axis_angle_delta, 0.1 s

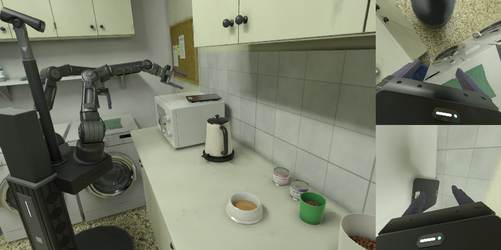R 662 -436 394, 61 -65 -46, 51 -12 85, 80. L 549 199 214, 0 0 -100, 0 100 0, 110. Camera -685 -1096 592, 85 41 -32, 41 -91 -6

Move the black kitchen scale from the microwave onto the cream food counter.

right position: 2.2 -3.1 -0.1; rotation: 0.20 -0.66 -0.73 8.6
left position: 0.0 0.0 0.0
